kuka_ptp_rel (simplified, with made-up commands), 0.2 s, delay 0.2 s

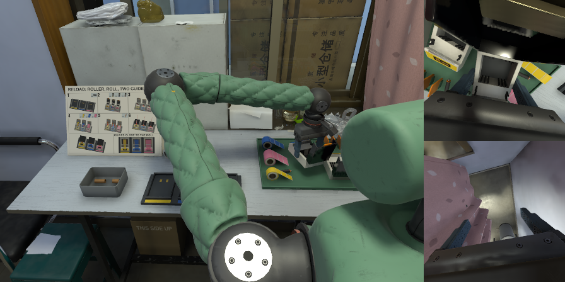R joints -29 128 28 94 122 -82 20, 755 -520 277, 0 0 -100, 0 -100 0, 110. L joints 108 29 -105 113 102 -78 -78, 661 -12 90, 0 0 -100, -34 94 0, 78. Torso joints 457. Base. Camera -219 263 726, 83 8 -56, 6 -100 -4

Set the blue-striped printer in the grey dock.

L: PTP_REL {A1 1.44, A2 3.28, A3 -1.30, A4 2.49, A5 0.20, A6 0.37, A7 10.60}
L: GRIP(67.7)
